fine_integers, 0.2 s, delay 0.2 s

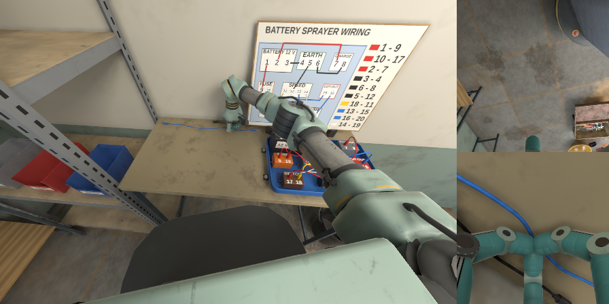R 686 -134 3, 13 -3 -99, 1 100 -3, 0, tips 0 -7 135, 6 4 134, -7 4 135. L 220 384 325, 0 0 -100, 0 -100 0, 142, tips 0 82 147, 71 -41 147, -71 -41 147. Base. Head -10 50. Camera 101 -11 531, 63 -11 -77, -17 -99 0
68570,-13424,292,72,30131,-502,0,0,-690,13463,633,393,13417,-670,410,13457,21972,38397,32549,31410,7,-33,14210,0,8198,14658,7107,-4105,14654,-7107,-4105,14654,0,0,0,-1731,8743

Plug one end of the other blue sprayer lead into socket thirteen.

66112,-11708,839,-1337,30552,-459,38,0,-5,12992,-39,13,12862,67,-55,12905,22008,38410,32541,31419,5,-45,14210,0,8202,14656,7109,-4106,14652,-7108,-4106,14653,14,-15,-2,-1732,8741
